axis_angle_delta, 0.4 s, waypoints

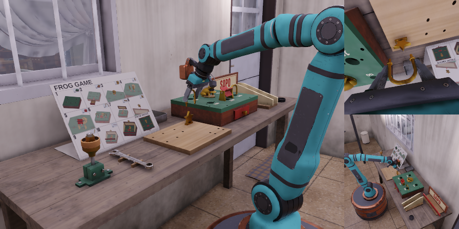R 416 328 926, 26 40 -88, -83 56 1, 69. Base. Camera -898 235 1224, 95 13 -28, 13 -99 -3

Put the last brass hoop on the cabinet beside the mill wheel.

position: 9.2 -6.8 0.9; rotation: -0.58 -0.05 -0.81 1.2; gripper: 5.9
base: 0.0 0.0 0.0
